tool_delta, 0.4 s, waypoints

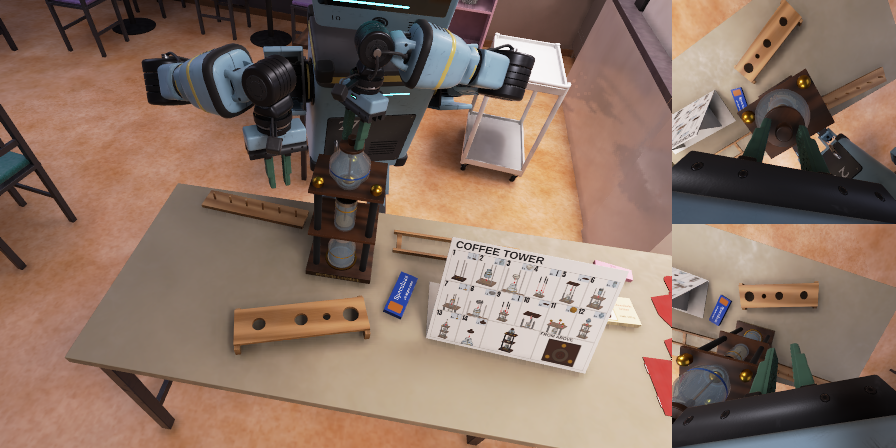R -91 536 601, 3 100 -9, -94 0 -35, 20. L 64 520 731, -11 99 -8, -59 0 81, 36. Base. Camera 993, 4 74 67, 100 -5 0

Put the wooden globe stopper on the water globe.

L496498474500500500500 B500500500
